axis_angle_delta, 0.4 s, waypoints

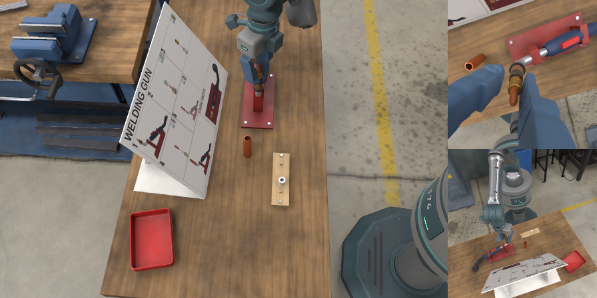R 639 -176 209, 0 0 -100, -51 -86 0, 23. Base. Camera 568 440 928, 14 -47 -87, -98 -19 -6

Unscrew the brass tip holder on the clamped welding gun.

position: -0.5 0.3 0.0; rotation: 0.00 0.00 -1.00 30.8
base: 0.0 0.0 0.0
